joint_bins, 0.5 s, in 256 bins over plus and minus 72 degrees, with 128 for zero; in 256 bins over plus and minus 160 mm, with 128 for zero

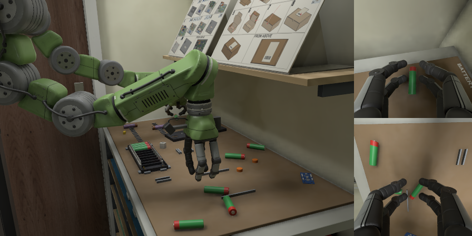R joints 21 -12 61 65 118 150 7, 464 -345 945, 0 0 -100, 0 100 0, 25, tips 18 -20 146, 18 20 147, -18 20 146, -18 -21 147. L joints 9 31 26 28 110 85 -35, 659 459 909, 15 71 -69, 98 -21 0, 25, tips 18 20 146, 18 -20 146, -18 -21 146, -18 21 146. Torso joints 769. Base. Camera 184 -1042 1279, 29 92 -25, 95 -32 -5

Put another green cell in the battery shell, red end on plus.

128 128 128 128 128 128 128 49 128 128 128 128 128 128 128 128 128 128 128 128 128 130 124 127 128 125 132 21 128 122 128 128 134 128 128 133 128 128 121 128 128 128 128 128
